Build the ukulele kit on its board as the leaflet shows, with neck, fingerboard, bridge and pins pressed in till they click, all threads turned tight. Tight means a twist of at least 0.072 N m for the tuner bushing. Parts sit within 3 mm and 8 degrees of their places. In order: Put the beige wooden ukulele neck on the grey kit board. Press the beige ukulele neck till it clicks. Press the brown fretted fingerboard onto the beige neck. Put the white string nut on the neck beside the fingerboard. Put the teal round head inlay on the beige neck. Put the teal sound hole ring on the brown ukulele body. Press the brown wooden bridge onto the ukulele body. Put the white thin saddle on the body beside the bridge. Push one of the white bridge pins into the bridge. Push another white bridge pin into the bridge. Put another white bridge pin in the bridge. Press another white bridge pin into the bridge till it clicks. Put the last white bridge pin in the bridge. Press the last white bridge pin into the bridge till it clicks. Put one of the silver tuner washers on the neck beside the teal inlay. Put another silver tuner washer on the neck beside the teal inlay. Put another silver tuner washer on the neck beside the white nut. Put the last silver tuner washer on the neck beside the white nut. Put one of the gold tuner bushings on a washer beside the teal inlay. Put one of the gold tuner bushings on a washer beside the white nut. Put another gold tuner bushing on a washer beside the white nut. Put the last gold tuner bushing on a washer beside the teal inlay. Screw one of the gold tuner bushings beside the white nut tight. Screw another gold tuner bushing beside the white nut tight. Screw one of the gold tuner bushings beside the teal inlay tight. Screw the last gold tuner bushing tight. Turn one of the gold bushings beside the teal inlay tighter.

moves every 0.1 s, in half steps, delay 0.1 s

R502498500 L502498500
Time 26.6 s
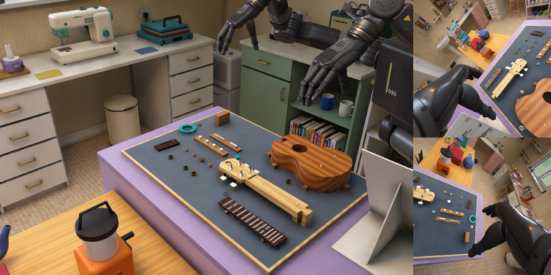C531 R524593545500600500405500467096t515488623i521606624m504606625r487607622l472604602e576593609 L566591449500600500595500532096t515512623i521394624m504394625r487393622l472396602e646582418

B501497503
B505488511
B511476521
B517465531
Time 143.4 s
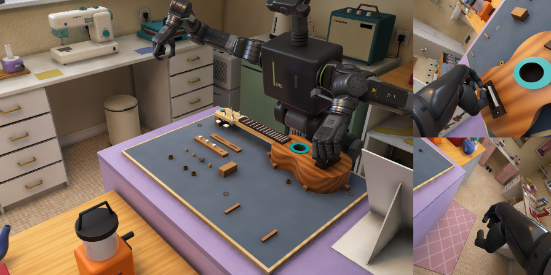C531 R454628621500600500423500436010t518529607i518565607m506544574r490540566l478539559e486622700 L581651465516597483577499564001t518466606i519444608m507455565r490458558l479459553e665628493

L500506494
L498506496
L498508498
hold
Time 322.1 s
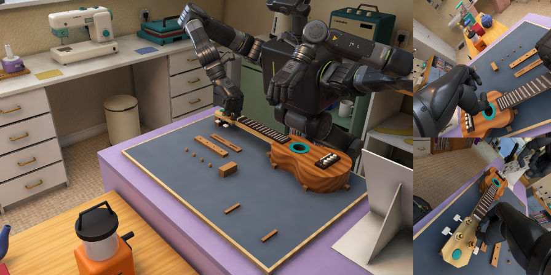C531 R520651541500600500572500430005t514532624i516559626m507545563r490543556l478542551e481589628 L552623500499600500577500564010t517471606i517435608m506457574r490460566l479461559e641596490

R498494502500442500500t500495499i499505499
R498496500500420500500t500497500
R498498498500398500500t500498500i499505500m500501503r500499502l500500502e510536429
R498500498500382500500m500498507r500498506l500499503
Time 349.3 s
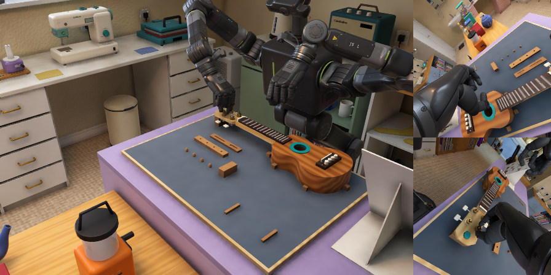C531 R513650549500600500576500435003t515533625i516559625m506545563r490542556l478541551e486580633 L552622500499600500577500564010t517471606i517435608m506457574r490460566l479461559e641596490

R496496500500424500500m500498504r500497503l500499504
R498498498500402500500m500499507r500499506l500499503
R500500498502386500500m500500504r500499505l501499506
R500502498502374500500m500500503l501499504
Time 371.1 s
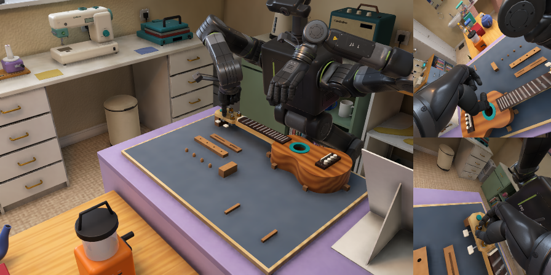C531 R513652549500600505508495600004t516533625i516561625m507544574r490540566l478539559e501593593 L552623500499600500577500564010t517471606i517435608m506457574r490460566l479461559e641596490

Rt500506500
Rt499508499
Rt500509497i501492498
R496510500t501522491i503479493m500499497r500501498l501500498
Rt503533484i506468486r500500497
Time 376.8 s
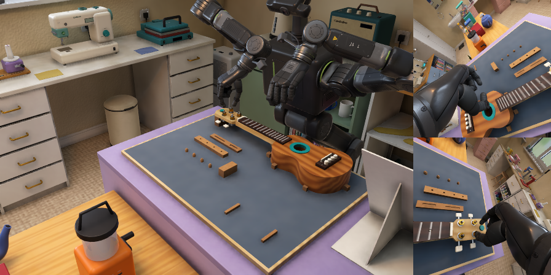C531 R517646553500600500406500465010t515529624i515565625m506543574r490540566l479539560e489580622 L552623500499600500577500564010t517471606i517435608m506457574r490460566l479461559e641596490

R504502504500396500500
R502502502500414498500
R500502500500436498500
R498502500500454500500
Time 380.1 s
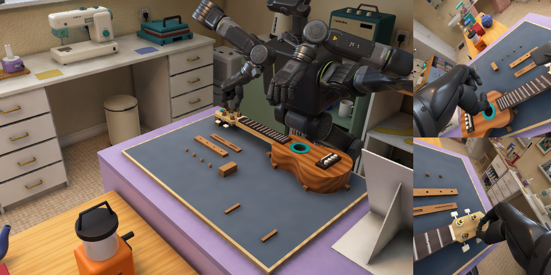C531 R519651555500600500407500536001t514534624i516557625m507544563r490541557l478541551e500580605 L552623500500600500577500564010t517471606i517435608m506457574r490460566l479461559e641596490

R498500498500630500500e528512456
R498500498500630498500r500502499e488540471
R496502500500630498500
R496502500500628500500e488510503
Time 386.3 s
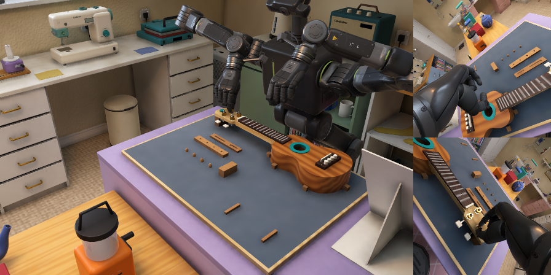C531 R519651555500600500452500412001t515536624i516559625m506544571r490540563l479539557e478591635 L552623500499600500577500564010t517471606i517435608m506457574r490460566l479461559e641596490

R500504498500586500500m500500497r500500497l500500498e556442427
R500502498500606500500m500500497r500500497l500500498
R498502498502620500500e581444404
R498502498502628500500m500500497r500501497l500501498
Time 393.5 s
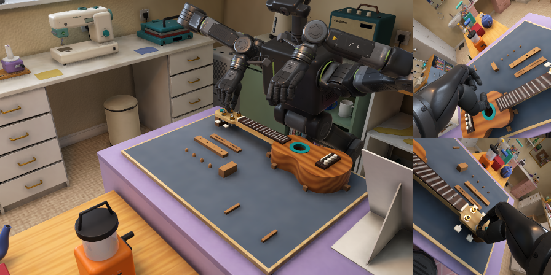C531 R519651555500600500423500436000t515536624i516560625m507544568r490540560l479539554e483586626 L552623500500600500577500564010t517471606i517435608m506457574r490460566l479461559e641596490

R500502498500624500500
R498502498500628500500m500500497r500501498l500501498e577466410
R498500498502630500500
R498500498502630500500m500501498r499501498l500501499e569482432
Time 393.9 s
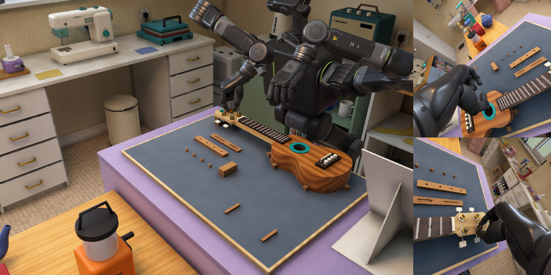C531 R519651555500600500401500515000t515536624i516560625m507544564r490541557l479540552e497581608 L552623500499600500577500564010t517471606i517435608m506457574r490460566l479461559e641596490

R498502498500630500500e559486447
R498500498500630500500e528510458
R498500498500630500500e492538470
R496504498500628498500
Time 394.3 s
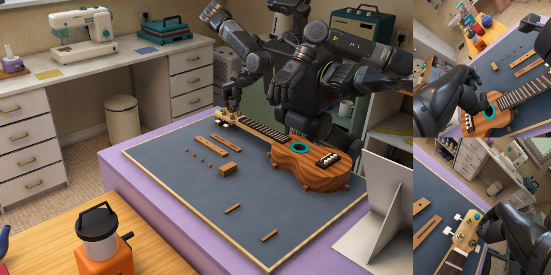C531 R520651555500600500448500586001t514537624i516560625m507545563r490542556l478541551e502584599 L552623500499600500577500564010t517471606i517435608m506457574r490460566l479461559e641596490

R494504498500628500500e488510503
R496500498500630500500
R496500500500630500500
R496502500498630498500t504514496m500500499r500501499l500501500
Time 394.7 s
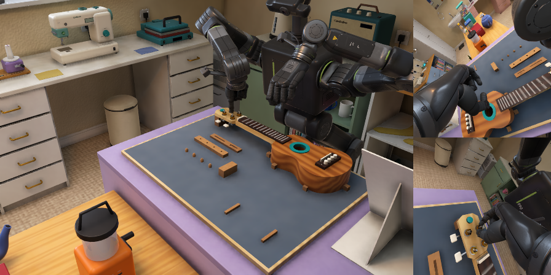C531 R520651555499600500532500595001t514537624i516560625m507545563r490542556l478541551e498588600 L552622500499600500577500564010t517471606i517435608m506457574r490460566l479461559e641596490

R494502498498630500500e446494577
R496502498498630500500
R496502500500628498500
R496500500498630498500
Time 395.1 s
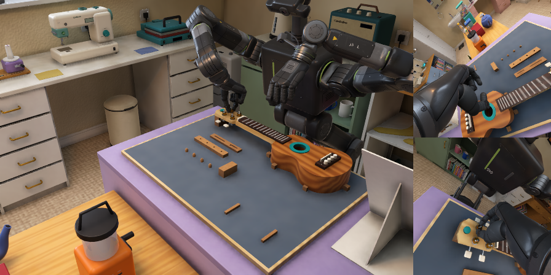C531 R519652555499600501593501536001t515537624i516560625m507545563r490543556l478542551e489587613 L552623500499600500577500564010t517471606i517435608m506457574r490460566l479461559e641596490

R496502500498628500500
R496502500498630500500e497448624
R498502500498620500500e504456612
R498502500496608500500e507466598
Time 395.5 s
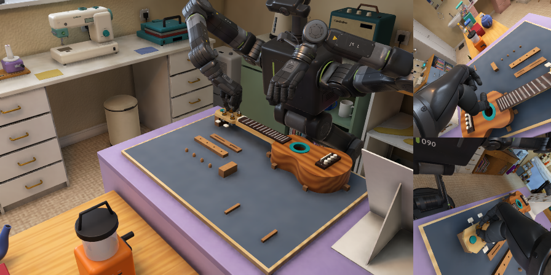C531 R519652555500600502589501453001t515537624i516560625m507545563r490543556l478542551e486580633 L552622501499600500577500564010t517471606i517435608m506457574r490460566l479461559e641596490

R498502500496584500500e514470573
R498500500498562500500e523466551
R498500498498538500500t501507498i501493498
R500500498500518500500t499500500i500499500
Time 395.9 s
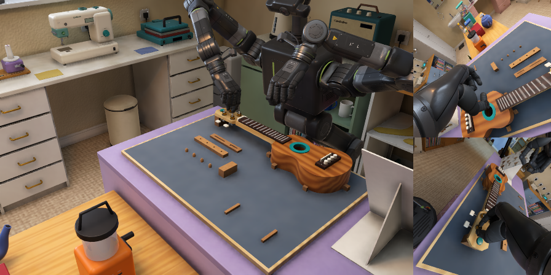C531 R519652555500600500559500419001t516537624i516560625m507545563r490543556l478542551e488575642 L552623500499600500577500564010t517471606i517435608m506457574r490460566l479461559e641596490

R500498498t500499500i500501500
R498496498t501499500i500502500
R498494498500490500500t501501500i500500499
R500492496500472500500t501500500i500500499
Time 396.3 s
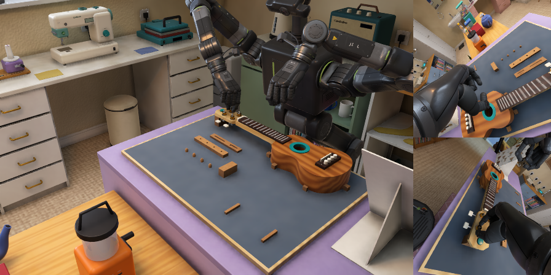C531 R519651555500600500558500419004t516535625i516562625m507545563r490543556l478542551e489575642 L552623500499600500577500564010t517471606i517435608m506457574r490460566l479461559e641596490

R502494496500446500500t500496500i500504500
R500496496500424500500i500503501
R498498498500402500500t500494500m500499504r500499504l501498502
R498500500500386500500m500498507l501498503
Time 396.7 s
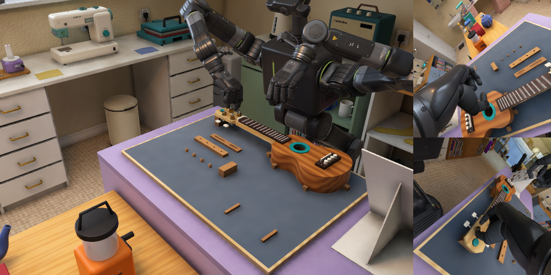C531 R519649555499600500588501453009t515531625i516565625m507545563r490542556l478541551e481586635 L551623500499600500577500564010t517471606i517435608m506457574r490460566l479461559e641596490

R498500500502374500500t500498500m499499508r500498507l501498506e497544408
R498502498502372500500i499500500m499500506
R500502498502370500500m499500505r500500503
R500504498502370500500m500500502r500500502l500500502e539514406
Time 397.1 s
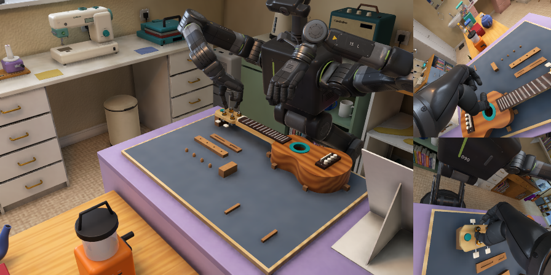C531 R520649555500600499593500536010t516529625i515565626m506543572r490541563l479539557e482595616 L552623500499600500577500564010t517471606i517435608m506457574r490460566l479461559e641596490

R498504498502370502500m500500502r500500502l500500502
R498504498500368502500
R498502498500370502500r500500502e559462449
R496502498500370502500e574424468
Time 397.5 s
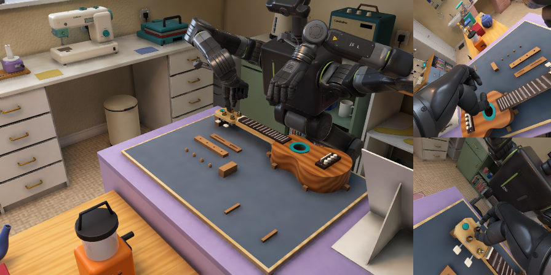C531 R520649555501600499532501595010t516528625i515565626m506543574r490541565l478539559e491596601 L552623500499600500577500564010t517471606i517435608m506457574r490460566l479461559e641596490

R496500498500370504500e579406488
R496502500502370502500e562420505
R494502498502370502500e543432522
R494502498500372500500
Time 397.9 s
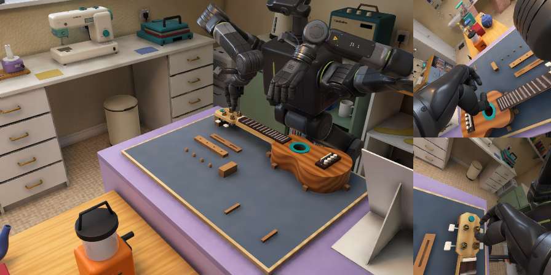C531 R519649555500600500448500585010t516528625i515565626m506543574r490541566l478539559e503582600 L552622500499600500577500564010t517471606i517435608m506457574r490460566l479461559e641596490

R496504498500370500500e490468547
R496502498500370500500
R498502498500370500500e464484568
R498502498500372500500
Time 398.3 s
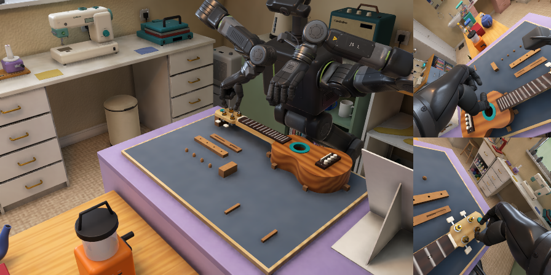C531 R519649555500600500403500525010t516528625i515565626m506543574r490541566l478539559e500579606 L552623500499600500577500564010t517471606i517435608m506457574r490460566l479461559e641596490

R498502498500372500500
R498502498500372500500
R498504498500380500500
R498510500500394500500
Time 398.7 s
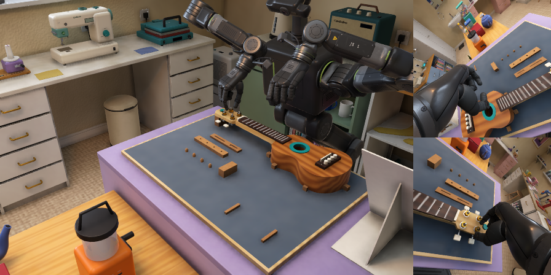C531 R519649555499600500424500435010t516528625i515565626m506543574r490541566l478539559e483586627 L552623500499600500577500564010t517471606i517435608m506457574r490460566l479461559e641596490

R498514500500416498500
R498516498500438498500
R496512496500460498500t500507500i501494500
R498508498500480500500
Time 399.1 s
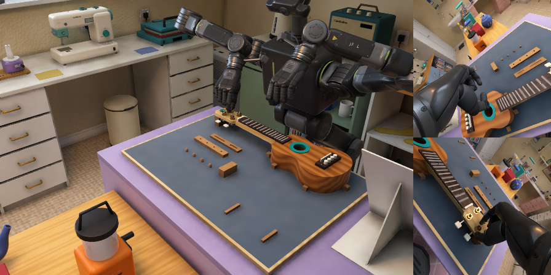C531 R519651555499600500461500408009t516530625i515564626m506543574r490541566l478539559e476595637 L551623501499600500577500564010t517471606i517435608m506457574r490460566l479461559e641596490

R498504498t500507500i501494500
Rt499501499i500494500
R498502498500504498500t500505499i500496499
Rt500510497i501491497m500500498r500500498l500500499
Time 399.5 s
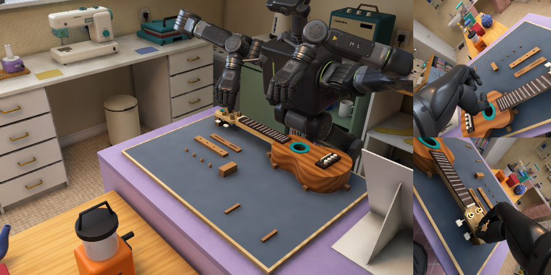C531 R519651555499600500464500407003t515533625i516559626m506543574r490541566l478539559e476596637 L552622500499600500577500564010t517471606i517435608m506457574r490460566l479461559e641596490

Rt501516495i502487495m500500497r500500497l501500497
Rt502517494i503486494m500500497
Rt502517494i503485494m500500497r500500497
R498502498500502500500m500500497r500500497l501501498
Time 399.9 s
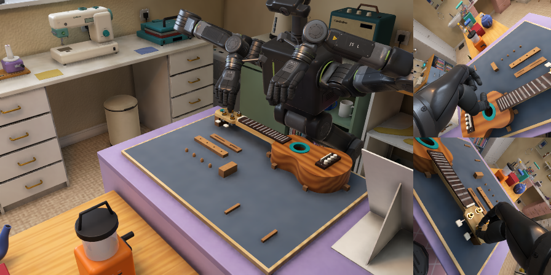C531 R519652555500600500462500407001t515535624i517558625m506544571r490541563l479539556e476596637 L552623500499600500577500564010t517471606i517435608m506457574r490460566l479461559e641596490

R498502496500518500500m500500497l500500498
R498502498500540500500m500500497r500500497l500500498
R498502498500566500500t502516495m500500497l500500498
R498502498500586500500e550442429
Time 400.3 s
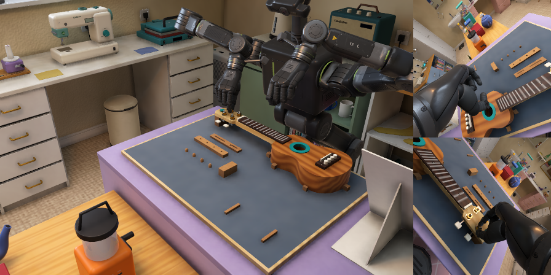C531 R519652555500600500441500419001t515535624i517558626m506544567r490540560l479540554e478592632 L552623501499600500577500564010t517471606i517435608m506457574r490460566l479461559e641596490

R498502498502606500500m500500497r500501497l500501498
R498502498502620500500e577442402
R498502498502630502500
R498502500500630502500t504516495m500501498r500501499l500501499e578464416
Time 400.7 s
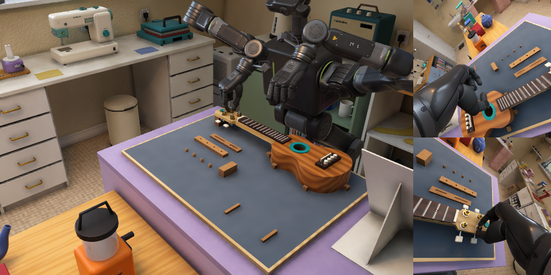C531 R519652555500600500402500482001t514535625i517558625m506544564r490541557l478541552e491583614 L552622500499600500577500564010t517471606i517435608m506457574r490460566l479461559e641596490

R498502500500630500500e581464432
R498502500500630500500
R498502498502630500500r499501499e550492453
R498502498502630498500e518516463
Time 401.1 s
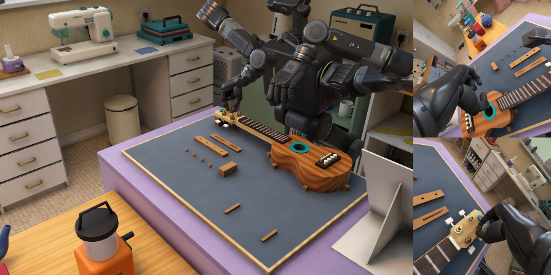C531 R519652555500600500423500564001t515535625i517558625m506545563r490542556l478542551e502581602 L552623500499600500577500564010t517471606i517435608m506457574r490460566l479461559e641596490

R498502498500630498500e495528476
R498502500500626500500
R496502500500614500500
R496502500500596500500
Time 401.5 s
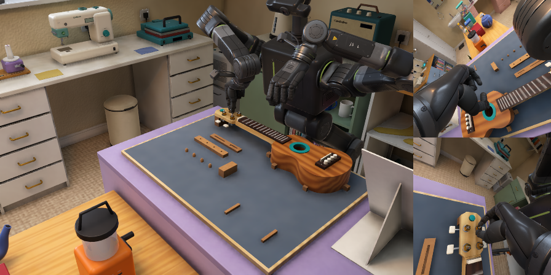C531 R520652555499600500496500600001t515535625i517558625m506545563r489543556l478542551e500587598 L552623500499600500577500564010t517471606i517435608m506457574r490460566l479461559e641596490

R496502500500572500500t504517494i501486495
R496502498500552498500t504513496i501489496
R496502498500528498500t501504499i500496499
Rt500499500i501500500
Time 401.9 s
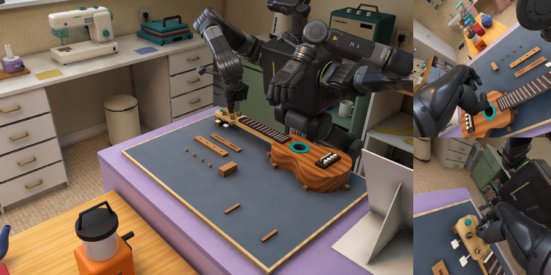C531 R520652555500600501534500594002t515535625i516559626m506545562r489543556l478542551e497588600 L552623500499600500577500564010t517471606i517435608m506457574r490460566l479461559e641596490

Rt500498500i501501500
Rt500498500i500501500
R498502498t500498500i500502500
Rt501497500i500503500
hold
